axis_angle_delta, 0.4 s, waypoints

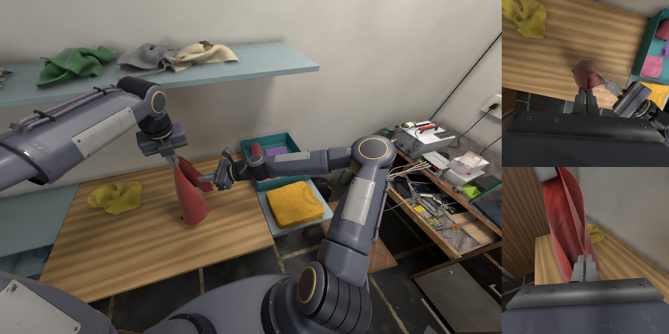R 513 31 1049, 35 87 -35, 93 -37 0, 3. L 495 94 1177, 19 2 -98, 15 -99 1, 2. Base. Camera 49 -23 1571, 65 -19 -73, -28 -96 0

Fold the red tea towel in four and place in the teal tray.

right position: -0.7 -3.4 1.5; rotation: -0.89 0.32 0.33 9.6; gripper: 0.0
left position: 0.0 -1.1 0.1; rotation: 0.01 -0.19 -0.98 14.9
